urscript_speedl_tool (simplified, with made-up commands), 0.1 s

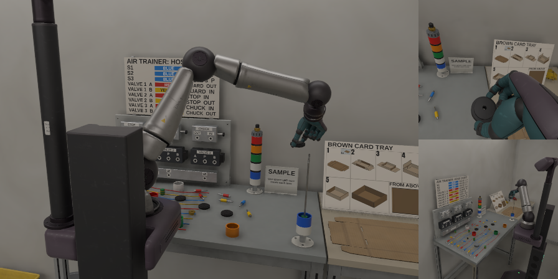R 310 293 1186, -32 91 27, 65 0 76, 30, tips 16 14 124, 15 74 125, 7 44 68, -10 41 61, -22 40 55. Base. Camera 641, 0 24 97, 100 -1 0

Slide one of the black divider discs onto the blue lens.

speedl(in_tool([-0.153, -0.056, -0.107, 0.01, 0.00, -0.06]), a=5)
rq_move(216)
set_thumb([0.000, 0.000, 0.000])
set_index([0.000, 0.000, 0.000])
set_middle([0.000, 0.000, 0.000])
set_ring([0.000, 0.000, 0.000])
set_little([0.000, 0.000, 0.000])
set_base([0.000, 0.000, 0.00])
